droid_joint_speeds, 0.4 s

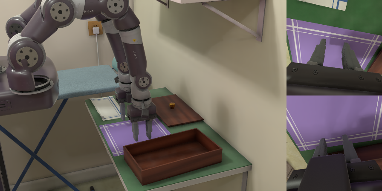R joints 0 42 33 94 2 11 -92, 416 -189 41, -1 1 -100, 100 0 -1, 40. L joints -29 55 16 91 -1 19 -60, 419 -11 41, 0 1 -100, 100 0 0, 40. Torso joints 816. Base. Camera 72 -1253 672, 29 87 -39, 94 -33 -3

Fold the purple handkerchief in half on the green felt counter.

[0.00, 0.07, 0.02, -0.05, 0.01, -0.04, -0.01, 0.58, 0.00, 0.08, 0.01, -0.06, 0.00, -0.02, 0.01, 0.58, 0.000, 0.000, 0.000, 0.000]
